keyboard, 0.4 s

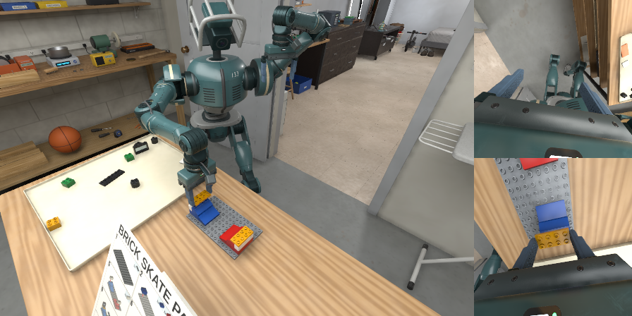R -120 549 531, -1 100 1, -68 0 -73, 63. L 161 305 938, 0 100 0, -97 0 -26, 110. Base. Camera 626, 0 60 80, 100 0 0

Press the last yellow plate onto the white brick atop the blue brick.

R> a3 f5 s1 k1 x10
